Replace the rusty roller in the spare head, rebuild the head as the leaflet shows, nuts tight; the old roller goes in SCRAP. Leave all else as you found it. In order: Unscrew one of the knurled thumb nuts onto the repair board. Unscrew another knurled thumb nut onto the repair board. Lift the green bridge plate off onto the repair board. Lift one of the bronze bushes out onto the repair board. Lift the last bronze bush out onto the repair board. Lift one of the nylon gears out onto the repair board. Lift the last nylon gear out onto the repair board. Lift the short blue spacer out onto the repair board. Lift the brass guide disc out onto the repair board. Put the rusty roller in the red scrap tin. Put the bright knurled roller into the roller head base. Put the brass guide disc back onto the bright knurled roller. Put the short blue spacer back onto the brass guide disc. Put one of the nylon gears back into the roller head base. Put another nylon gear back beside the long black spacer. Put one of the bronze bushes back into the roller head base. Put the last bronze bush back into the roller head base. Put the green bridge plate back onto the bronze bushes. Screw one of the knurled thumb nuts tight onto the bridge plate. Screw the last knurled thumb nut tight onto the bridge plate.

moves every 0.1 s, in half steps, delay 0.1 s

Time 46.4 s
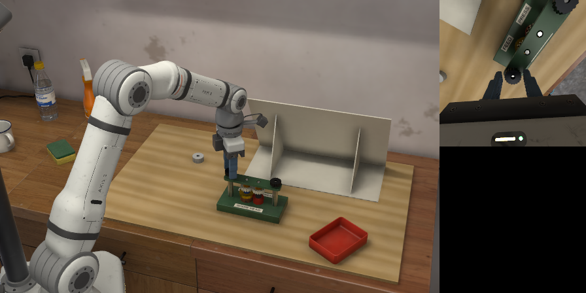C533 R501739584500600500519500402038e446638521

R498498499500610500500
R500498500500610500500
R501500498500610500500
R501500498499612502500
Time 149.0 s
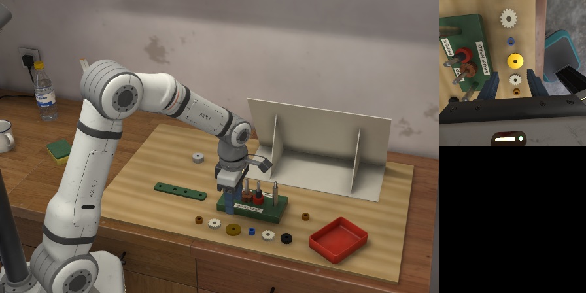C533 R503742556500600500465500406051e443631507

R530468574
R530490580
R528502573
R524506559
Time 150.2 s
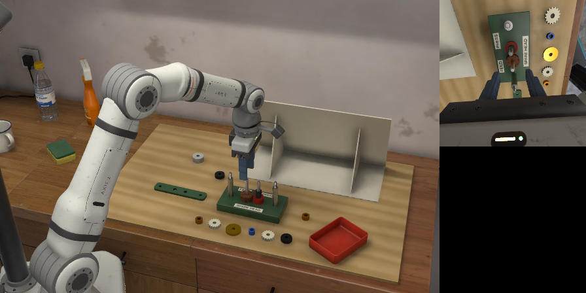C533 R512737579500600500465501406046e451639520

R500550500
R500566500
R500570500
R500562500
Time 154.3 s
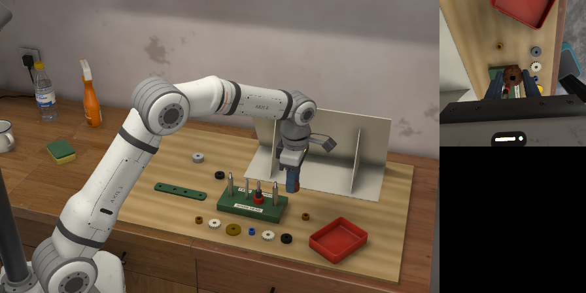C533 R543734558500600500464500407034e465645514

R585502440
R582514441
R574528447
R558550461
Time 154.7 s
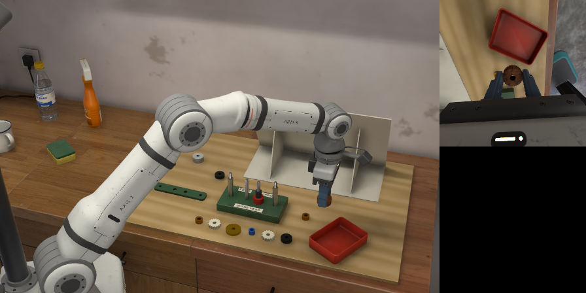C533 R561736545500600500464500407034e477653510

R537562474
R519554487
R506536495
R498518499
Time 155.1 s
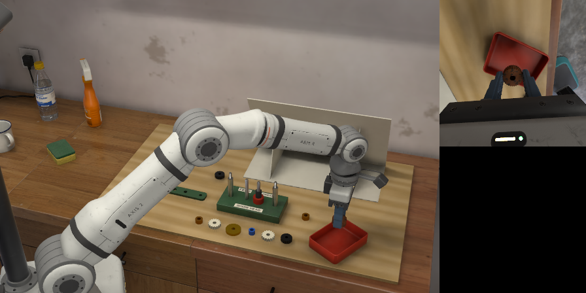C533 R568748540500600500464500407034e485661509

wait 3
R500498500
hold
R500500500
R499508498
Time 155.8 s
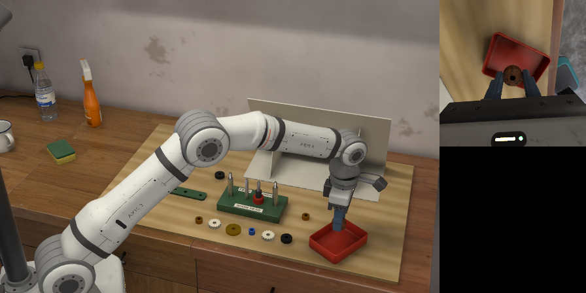C533 R568749540500600500464500407034e485662509

R499520496
R499540496
R501552496
R501544498
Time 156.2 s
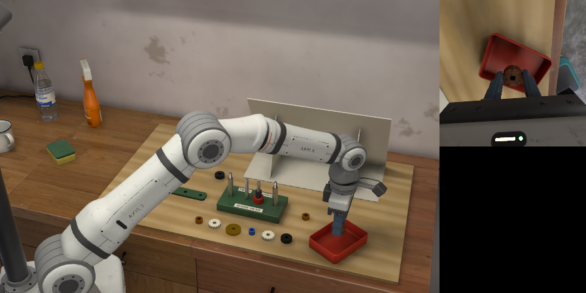C533 R568756539500600500464500407034e487664509

R499528498
R498518499
R500512500
R500506500
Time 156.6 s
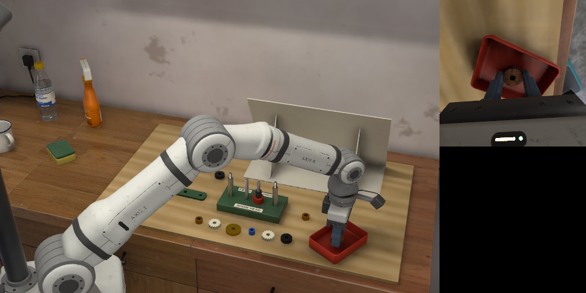C533 R568762539500600500464500407034e488666510

hold
hold
hold
R500500500500498500510
hold
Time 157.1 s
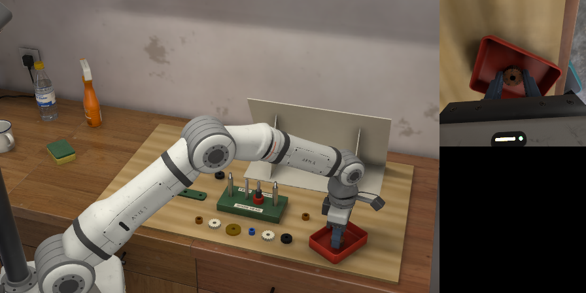C533 R568763539500600500464500407036e488666510

hold
hold
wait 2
R500484500
R500466500
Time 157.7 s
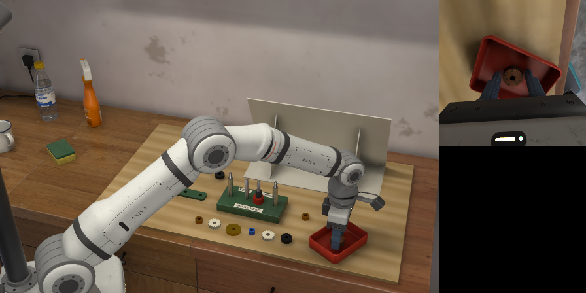C533 R568763539500600500465500406044e488666510

R498438499
R498414499
R498402501
R494406505
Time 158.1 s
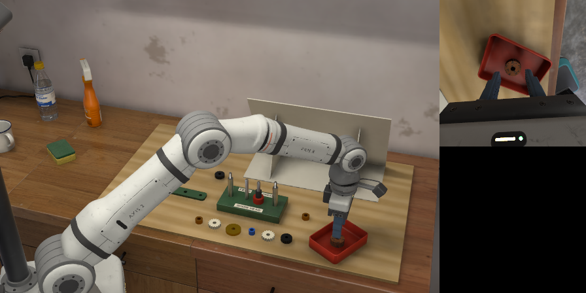C533 R568750539500600500465500406044e485661509

R481430515
R464456529500500500503
R442480547
R425492561
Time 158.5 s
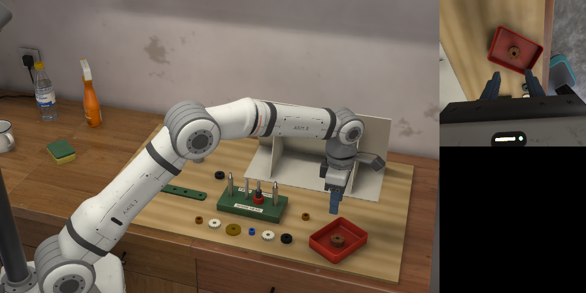C533 R563734543500600500464500407044e477653510

R417498567
R415500568
R415500568
R417500569
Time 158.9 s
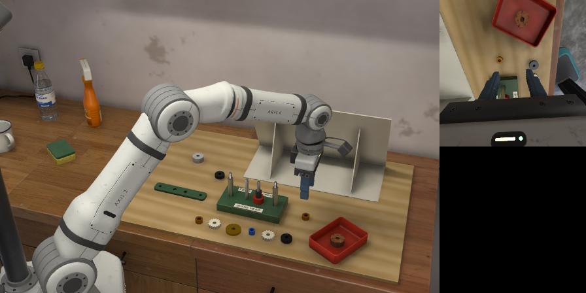C533 R547734556500600500465500406047e469648513

R417500569
R417498567
R415498566
R415498566
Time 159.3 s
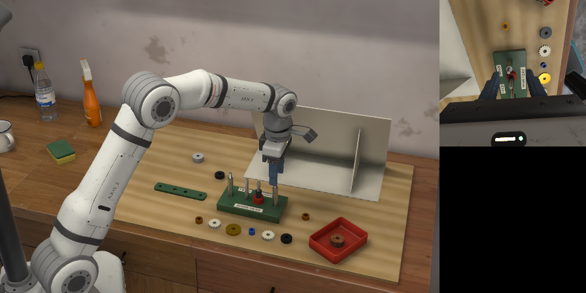C533 R526734573501600500465500406047e457642519

R417500569
R418500569
R418500569
R418500571
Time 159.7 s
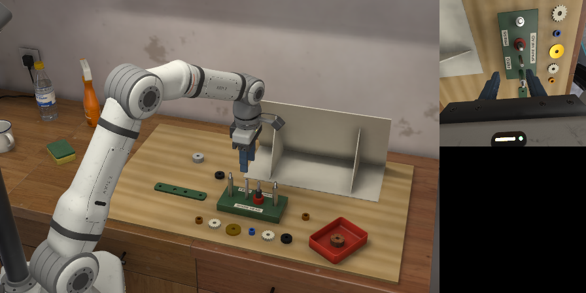C533 R508734588501600500465500406047e449641525

R421500574
R425500576499500502500
R430500579
R435500585
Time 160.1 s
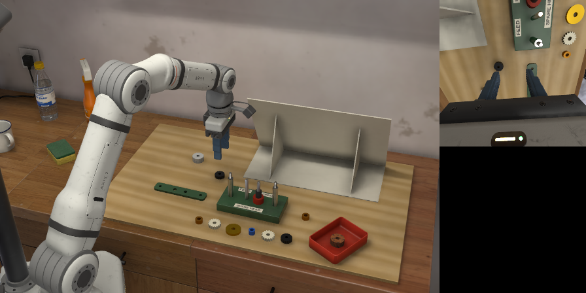C533 R493734603500600500465500406047e444642531

R443500591
R457502596
R467512597
R475528589
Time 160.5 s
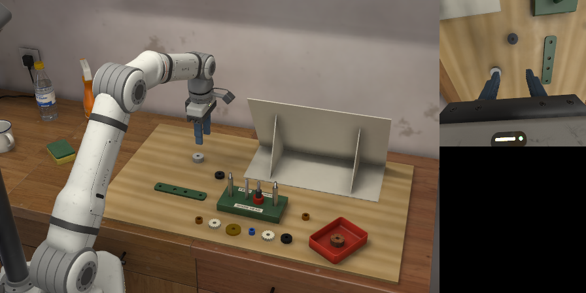C533 R481734623500600500464500407047e441650543

R485548564
R493566538
R497572516
R499568504
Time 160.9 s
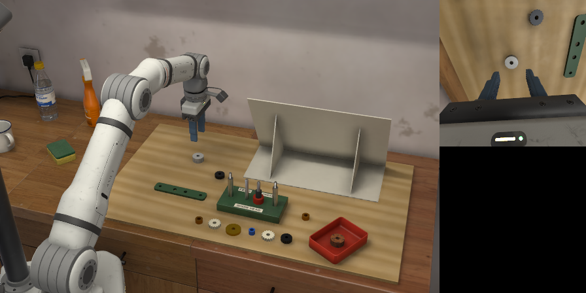C533 R477744637500600499464499407047e442662554

R501548498
R501524498
hold
R500502500
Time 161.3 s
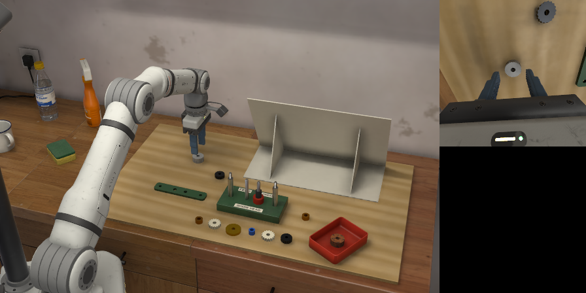C533 R477755638500600500465500407047e443665557

hold
R500500500
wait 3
R500508500
R498520499
R498530499
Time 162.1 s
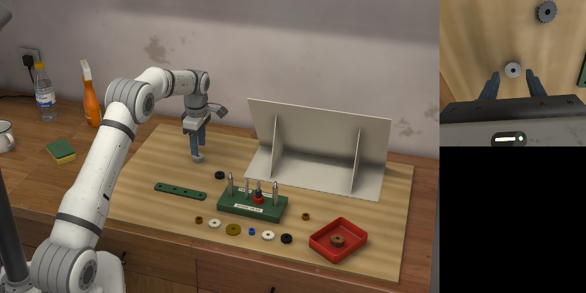C533 R477756638500600500465500406047e443666557

R498534501
R498526501
R498518499
hold
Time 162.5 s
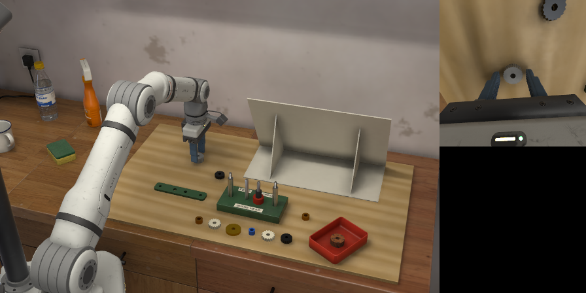C533 R476762638500600500465500406047e443668559

hold
R500500500500500500483
hold
hold
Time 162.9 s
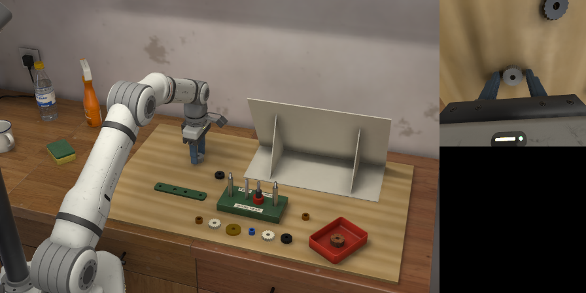C533 R476763638500600500465500406047e443668559

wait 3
R500498500500500500496
hold
hold
R500484500
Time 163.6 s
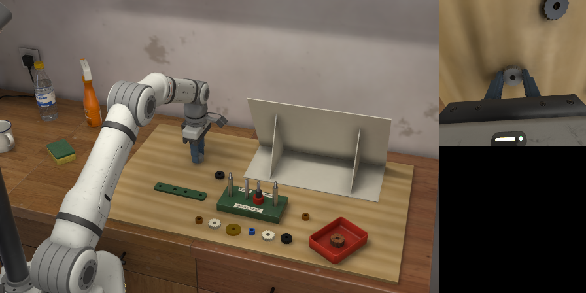C533 R476763638500600500465500406034e443668559

R500466500
R501438498
R501414498
R502398492
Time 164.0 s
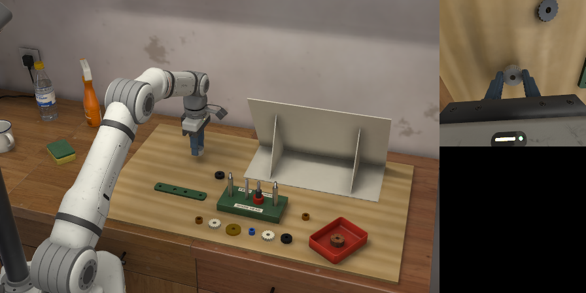C533 R476754638500600500465500407034e442666557

R503402482
R505424468
R510452453
R525476432
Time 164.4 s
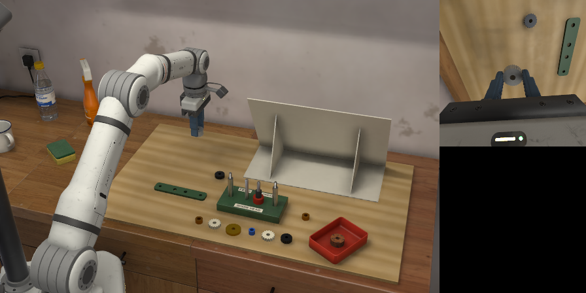C533 R478736633500600500465500407034e441657551

R537492417
R550498411
R556498412
R560498413
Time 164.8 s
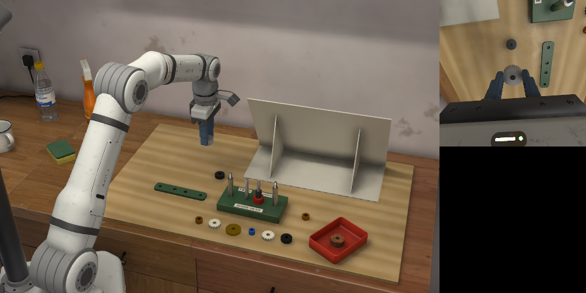C533 R486734615500600500465500407034e442647539

R562500412
R563500415
R563498415
R561498416
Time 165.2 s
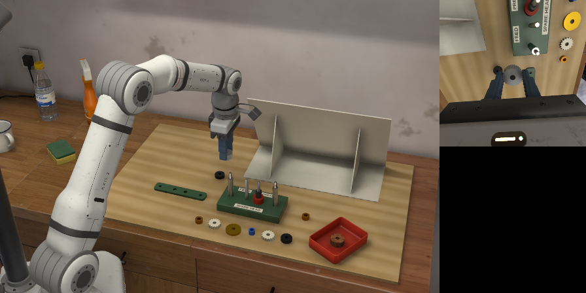C533 R500734596499600500465500406034e446642528

R557500421
R545508440
R528516462
R512520483
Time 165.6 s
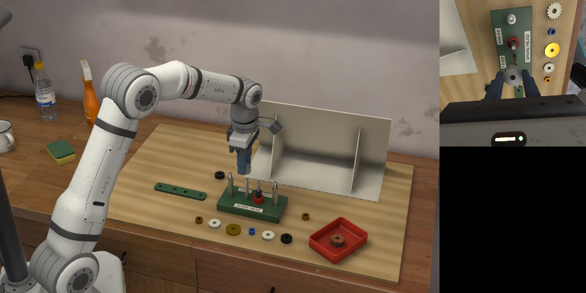C533 R511735581500600500465500406034e450640521

R503516497
hold
R499500502501500498500
hold
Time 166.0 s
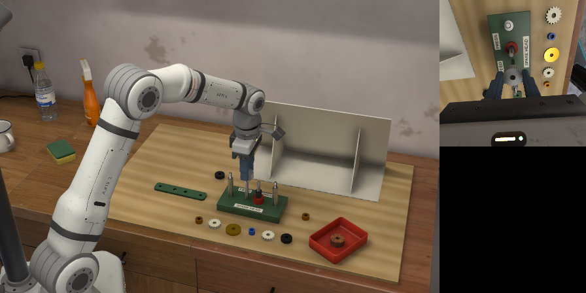C533 R512738579500600500465500406034e451640521

hold
hold
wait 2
R500502500
R501506498
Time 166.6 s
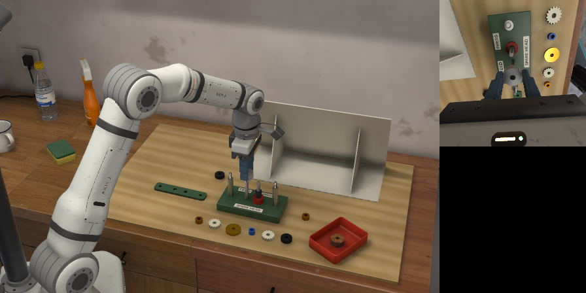C533 R512738580500600500465500406034e451640521

R499508498
R498510499
R500510500
R500510500
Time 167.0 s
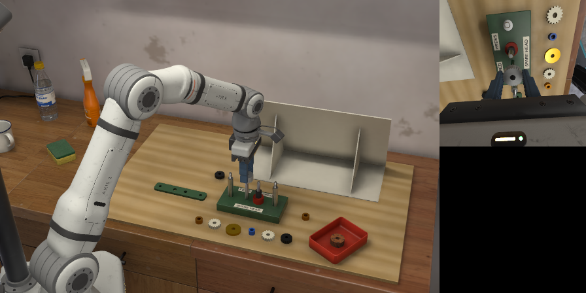C533 R512740579500600500465500406034e452640521

R500508500
R500508500
R500510500
R500510500
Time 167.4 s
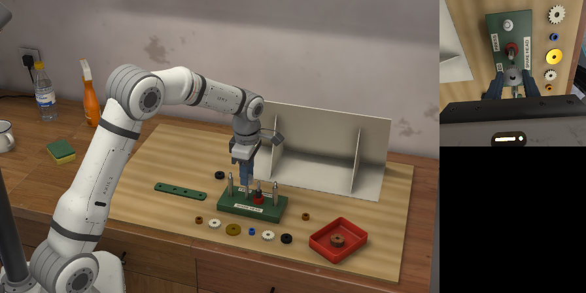C533 R512742579500600500465500406034e452641522

R500508500
R500508500
R500510500
R500510500
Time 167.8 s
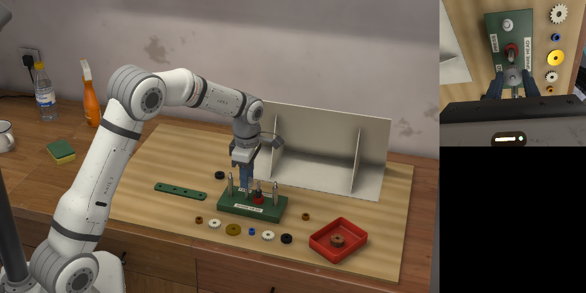C533 R512745579500600500465500406034e453642522

R500508500
R500508500
R500510500
R500510500
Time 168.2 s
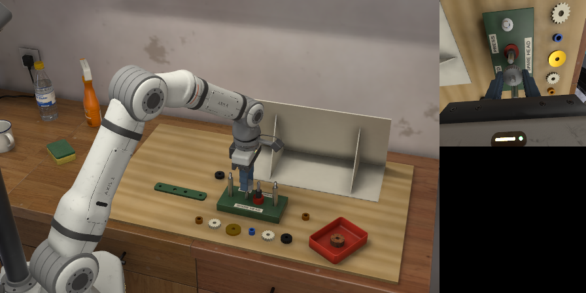C533 R512747579500600500465500406034e453642523

R500508500
R500508500
R500510500
R500510500
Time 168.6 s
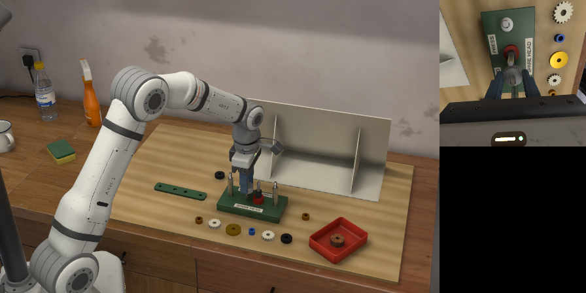C533 R512749579500600500465500406034e454643523

R500510500
R500508500
R500508500
R500508500
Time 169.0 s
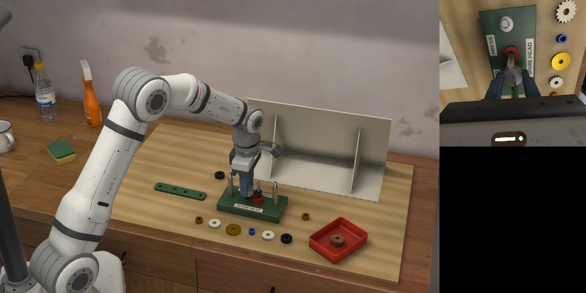C533 R512752579500600500465500406034e455644524

R500510500
R500510500
R500510500
R500508500
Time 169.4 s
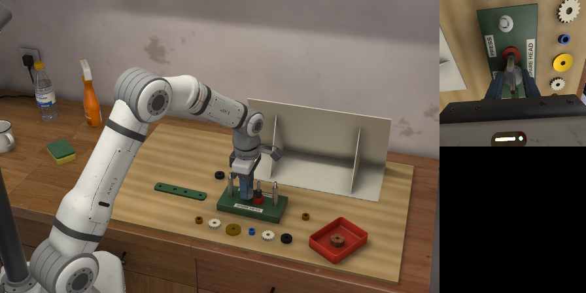C533 R512754579500600500465500406034e456644525

R500508500
R500510500
R500510500
R500510500
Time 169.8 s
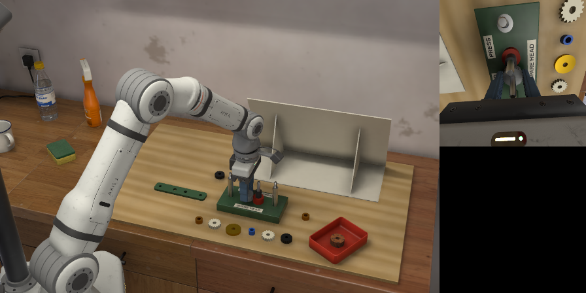C533 R512756579500600500465500406034e456645526

R500506500
hold
R500500500
hold
hold
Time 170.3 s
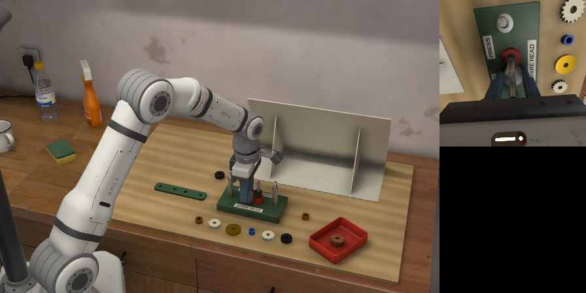C533 R512757579500600500465500406034e456646526

hold
hold
hold
R500500500500500500510
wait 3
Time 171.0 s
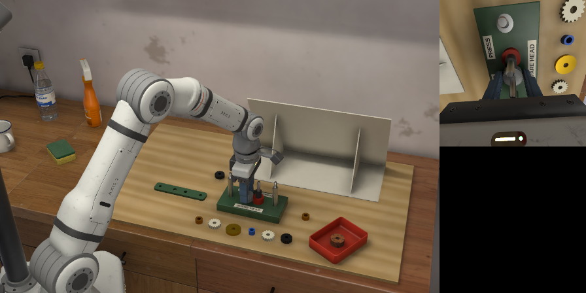C533 R512757579500600500465500406044e457646526

hold
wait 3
R500484500
R500464500
R498434499
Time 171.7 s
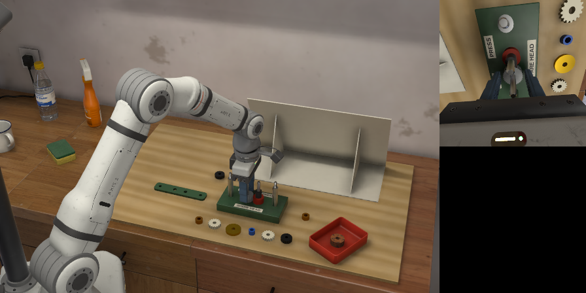C533 R512754579500600500465500406044e456645525

R499414498
R497414491
R492432479499500502511
R481460452
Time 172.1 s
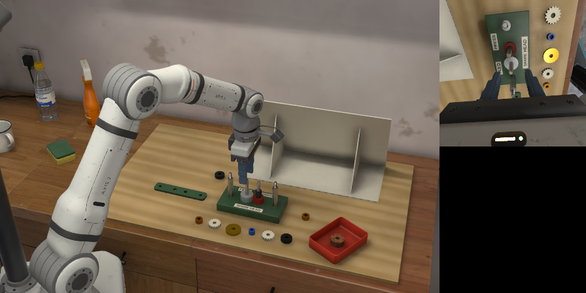C533 R511738578500600500465500406044e451640520

R471486424
R464504410
R464520410
R473546431
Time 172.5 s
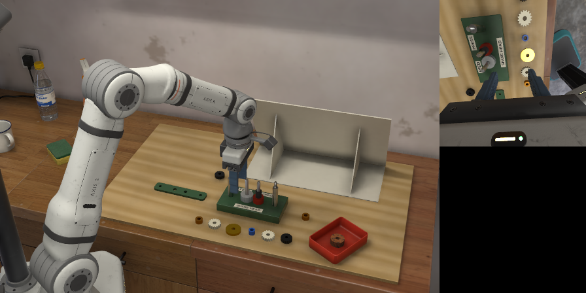C533 R505735562500600500465500406055e444633510

R483566459
R494576484
R499574496
R500552500
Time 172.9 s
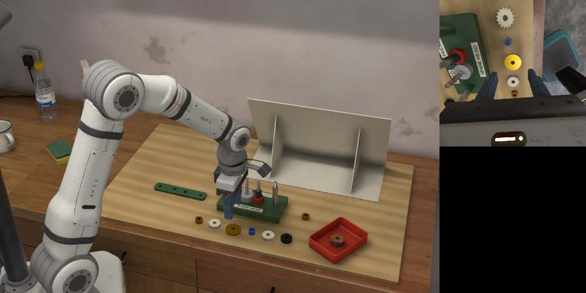C533 R502750554500600500465500406055e444632508

R500528500501502498500
hold
R498502499500500500500
hold
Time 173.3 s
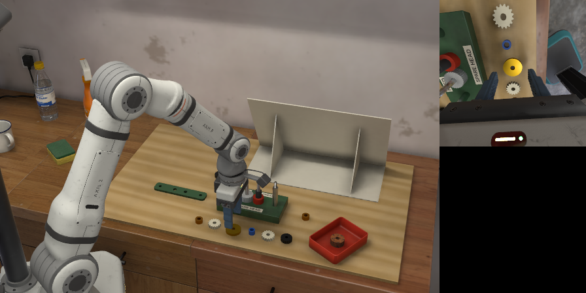C533 R501755554500600500464500407055e447634510

hold
hold
R500510500
R502522501
R502534501
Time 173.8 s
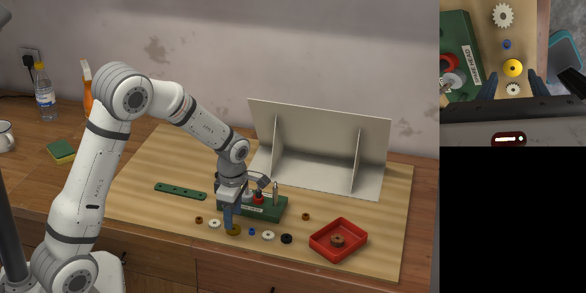C533 R501757554500600500464500407055e448635511

R500538500
R500532500
R500520500
hold
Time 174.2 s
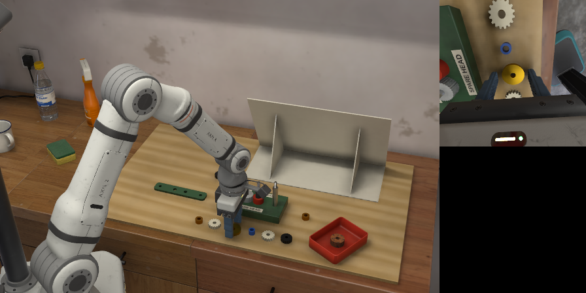C533 R502764554500600500464500407055e452637514

R501502498
R500500500500500500483
hold
hold
